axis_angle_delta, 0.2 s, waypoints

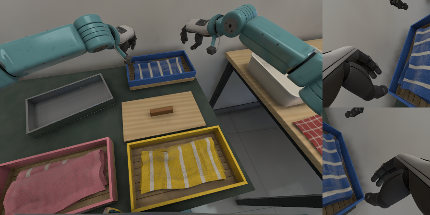R 738 -116 151, 42 7 -90, 61 71 35, 28, tips 15 25 124, 21 68 125, 4 68 125. L 686 131 152, 41 11 -91, -86 39 -34, 28, tips 15 -25 124, 21 -68 125, 4 -68 125. Base. Head 0 55. Camera 185 0 467, 57 0 -82, 0 -100 0

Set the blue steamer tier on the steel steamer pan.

right position: 0.0 -0.4 -0.3; rotation: -0.30 -0.32 0.90 6.7; gripper: 2.8; thumb: 0.0 0.0 0.0; index: 0.0 0.0 0.0; middle: 0.0 0.1 -0.1
left position: -0.2 0.3 -0.3; rotation: 0.45 -0.20 -0.87 6.7; gripper: 2.8; thumb: 0.0 0.0 0.0; index: 0.0 0.0 0.0; middle: 0.0 0.0 0.0
base: 0.0 0.0 0.0
